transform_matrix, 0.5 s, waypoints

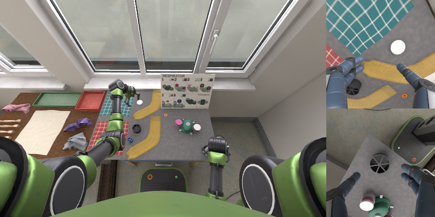R 295 -310 852, 0 0 -100, -64 77 0, 92, tips 0 -55 145, 12 54 146, -12 54 147. L 663 243 864, 0 0 -100, 67 -74 0, 73, tips 0 45 145, 12 -45 147, -12 -45 147. Base. Head 0 57. Camera 102 0 1633, 54 0 -84, 0 -100 0
right matrix: -0.766 -0.643 0.002 0.295 -0.643 0.766 0.003 -0.310 -0.004 0.001 -1.000 0.852; gripper: 0.092; thumb: 0.000 -0.055 0.145; index: 0.012 0.054 0.146; middle: -0.012 0.054 0.147
left matrix: 0.738 0.674 -0.001 0.663 0.674 -0.738 -0.002 0.243 -0.002 0.001 -1.000 0.864; gripper: 0.073; thumb: 0.000 0.045 0.145; index: 0.012 -0.045 0.147; middle: -0.012 -0.045 0.147
base: 0.000 0.000 0.000
head: 0.002 0.999

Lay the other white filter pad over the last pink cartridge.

left matrix: 0.524 0.851 0.005 0.708 0.851 -0.524 -0.003 0.232 0.000 0.005 -1.000 0.845; thumb: 0.000 0.046 0.145; index: 0.012 -0.044 0.147; middle: -0.012 -0.044 0.147
